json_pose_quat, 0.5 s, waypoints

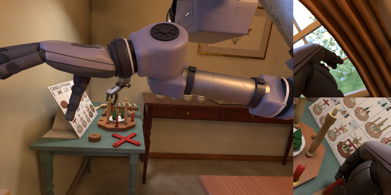R 410 -575 99, 3 2 -100, 80 59 3, 6, tips 14 34 124, 21 57 125, 5 54 125, -11 40 61, -27 38 55. L 388 333 342, 61 -1 -79, -77 -26 -58, 96, tips 15 12 123, 26 -105 124, 5 -106 125, -16 -106 122, -40 -102 103. Base. Camera 225 601 406, -6 -98 -20, -100 4 7
{"right": {"position": [0.410, -0.575, 0.099], "rotation": [0.007, 0.450, 0.893, 0.015], "gripper": 0.006, "thumb": [0.014, 0.034, 0.124], "index": [0.021, 0.057, 0.125], "middle": [0.005, 0.054, 0.125], "ring": [-0.011, 0.040, 0.061], "little": [-0.027, 0.038, 0.055]}, "left": {"position": [0.388, 0.333, 0.342], "rotation": [0.190, -0.751, 0.578, -0.259], "gripper": 0.096, "thumb": [0.015, 0.012, 0.123], "index": [0.026, -0.105, 0.124], "middle": [0.005, -0.106, 0.125], "ring": [-0.016, -0.106, 0.122], "little": [-0.040, -0.102, 0.103]}, "base": [0.000, 0.000, 0.000]}

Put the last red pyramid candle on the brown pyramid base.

{"right": {"position": [0.447, -0.495, 0.126], "rotation": [0.003, 0.273, 0.962, 0.020], "gripper": 0.000, "thumb": [0.016, 0.047, 0.121], "index": [0.020, 0.050, 0.123], "middle": [0.005, 0.049, 0.123], "ring": [-0.011, 0.041, 0.057], "little": [-0.027, 0.039, 0.051]}}
